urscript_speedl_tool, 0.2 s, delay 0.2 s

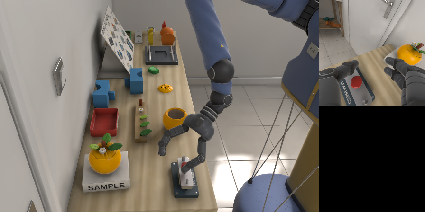R 72 736 695, -60 58 -55, -78 -26 58, 72, tips 0 -48 177, 15 46 178, -15 46 178. Camera 858, 2 60 80, 100 -3 0

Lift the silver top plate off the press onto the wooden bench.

speedl(in_tool([-0.008, -0.037, -0.041, 0.03, -0.02, 0.04]), a=5)
rq_move(133)
set_thumb([0.000, 0.000, 0.000])
set_index([0.000, 0.000, 0.000])
set_middle([0.000, 0.000, 0.000])
